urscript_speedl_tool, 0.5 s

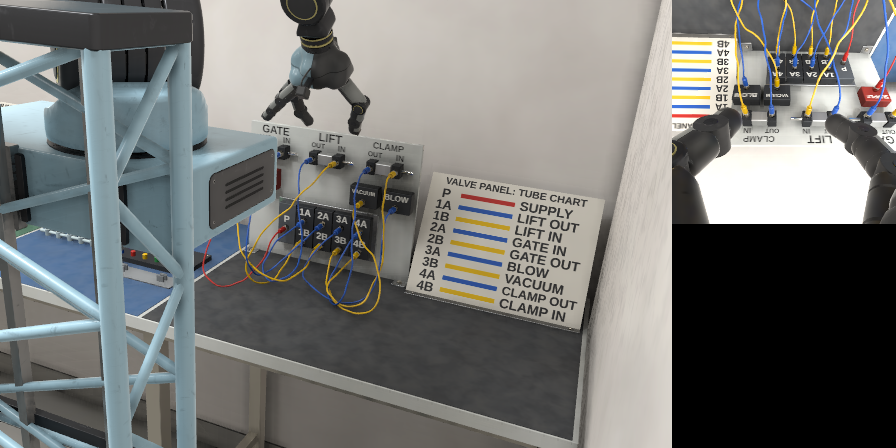R 4 250 1277, 17 86 47, -92 -3 39, 78, tips 0 -52 176, 30 125 157, 0 50 178, -30 124 157. Camera 1528, 2 34 94, 100 -6 0

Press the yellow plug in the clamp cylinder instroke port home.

halt
